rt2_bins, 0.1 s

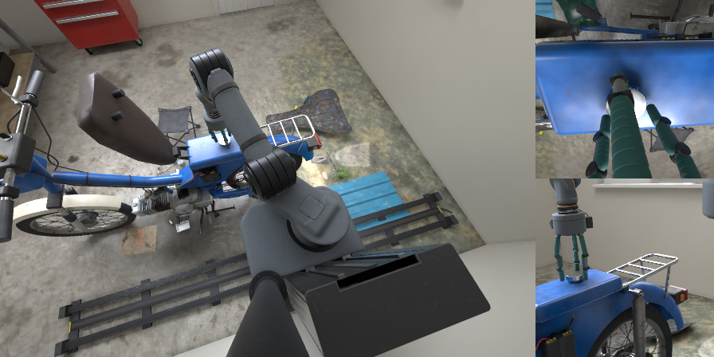R 600 199 25, 0 0 -100, -66 75 0, 70. Camera -4 152 852, 38 -11 -92, -28 -96 0

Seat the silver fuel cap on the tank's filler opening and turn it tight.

0 128 128 129 129 128 128 89
